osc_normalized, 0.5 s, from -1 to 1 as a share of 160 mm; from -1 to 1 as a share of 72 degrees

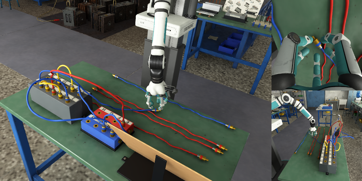R 564 329 50, -7 10 -99, 61 -79 -12, 42, tips 0 -29 146, 28 -9 147, 17 23 147, -17 23 147, -28 -9 147. Base. Camera 1442 744 798, -70 -44 -57, -57 82 6

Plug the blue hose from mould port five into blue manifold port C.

[0.016, -0.033, -0.130, 0.006, 0.000, -0.006, 0.47, 0.000, 0.000, 0.000, 0.000, 0.000, 0.000, 0.000, 0.000, 0.000, 0.000, 0.000, 0.000, 0.000, 0.000, 0.000, 0.000, 0.000, 0.000]
